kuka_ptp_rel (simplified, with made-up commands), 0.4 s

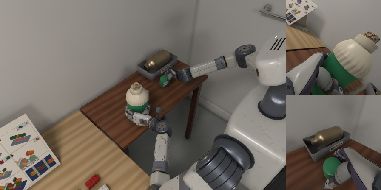R joints 70 46 -99 86 21 -56 143, 687 -284 36, 48 31 -82, 54 -84 0, 92, tips 15 -7 124, 21 100 125, 4 100 126, -13 100 121, -28 100 104. L joints 21 18 -53 97 -46 -56 156, 614 28 86, 77 -58 -25, -61 -79 -2, 96, tips 18 13 123, 23 -109 122, 5 -108 125, -11 -107 121, -28 -102 104. Torso joints 669. Base. Camera 7 562 1010, 51 -48 -72, -71 -71 -3

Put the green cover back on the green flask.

R: PTP_REL {A1 -0.06, A2 0.00, A3 0.02, A4 0.00, A5 -0.06, A6 0.01, A7 0.04}
R: GRIP(82.1)
R: SET_thumb({thumb_x 0.4, thumb_y 5.9, thumb_z -0.2})
R: SET_index({index_x 0.1, index_y -7.0, index_z 1.0})
R: SET_middle({middle_x 0.0, middle_y -4.2, middle_z 0.0})
R: SET_ring({ring_x 0.0, ring_y -6.2, ring_z 0.0})
R: SET_little({little_x -0.2, little_y 1.2, little_z -1.0})
L: GRIP(91.1)
